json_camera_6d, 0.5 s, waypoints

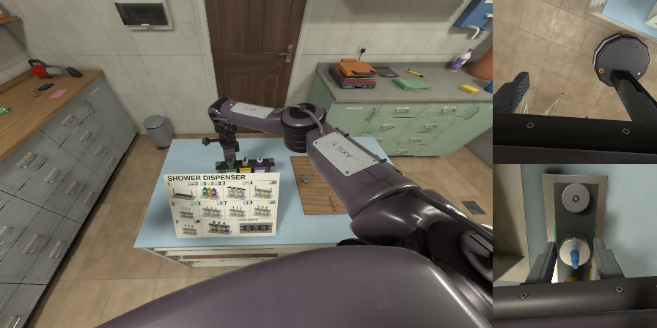R -76 -10 774, 0 61 79, -19 -78 60, 45. L -541 151 256, 0 62 79, 95 -24 18, 110. Base. Head -17 52. Camera 753, 0 -61 -79
{"right": {"position": [-0.076, -0.010, 0.774], "rotation": [-0.981, 0.154, -0.119, -0.194, -0.777, 0.599], "gripper": 0.045}, "left": {"position": [-0.541, 0.151, 0.256], "rotation": [-0.299, -0.752, 0.587, 0.954, -0.235, 0.184], "gripper": 0.110}, "base": [0.000, 0.000, 0.000], "head": [-0.304, 0.906]}

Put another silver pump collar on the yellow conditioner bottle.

{"right": {"position": [-0.056, -0.029, 0.748], "rotation": [-0.980, 0.157, -0.124, -0.199, -0.777, 0.597], "gripper": 0.049}, "left": {"position": [-0.541, 0.151, 0.256], "rotation": [-0.298, -0.752, 0.587, 0.955, -0.235, 0.184], "gripper": 0.110}, "base": [0.000, 0.000, 0.000], "head": [-0.301, 0.906]}
